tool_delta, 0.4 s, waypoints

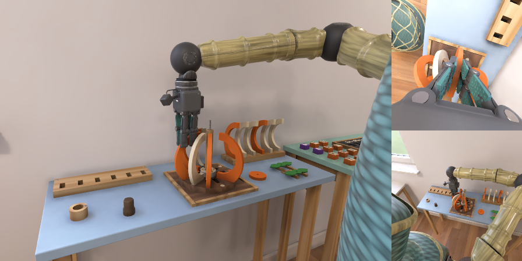R -21 197 680, 3 100 1, -45 0 89, 11. Camera 348, 1 24 97, 100 -3 0

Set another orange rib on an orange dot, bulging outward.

R501500500500500501515
